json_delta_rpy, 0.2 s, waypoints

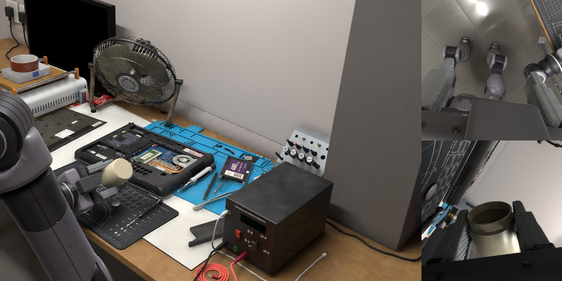R 441 -369 77, 71 -70 -6, 53 48 70, 53. L 399 -61 308, 0 0 -100, 0 -100 0, 94. Camera -641 -491 762, 88 -8 -47, -6 -100 6

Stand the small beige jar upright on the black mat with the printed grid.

{"right": {"position": {"x": 3.0, "y": 3.0, "z": 1.9}, "rotation": {"roll": 19.7, "pitch": -18.1, "yaw": -4.7}, "grip": 0.46}, "left": {"position": {"x": -0.1, "y": 0.0, "z": 0.0}}}
